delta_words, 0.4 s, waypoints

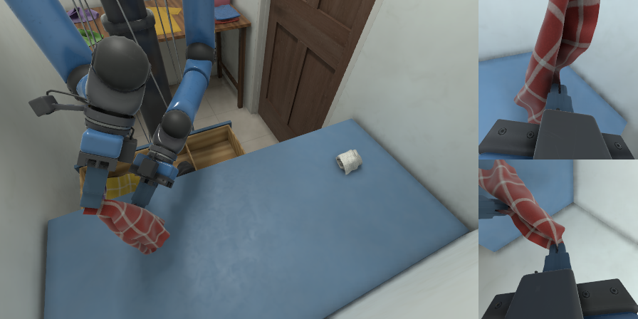R -238 357 186, -31 73 -61, 35 -50 -79, 2. L -225 503 234, -34 37 -86, -94 -9 34, 2. Base. Camera 1444, 2 79 61, 100 -2 0

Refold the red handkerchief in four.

R left 35 down 3 near 13 tipaway 7 ccw 5 tipright 12 close 2 L right 19 up 29 away 7 tipaway 9 tipright 14 close 2 B500500500
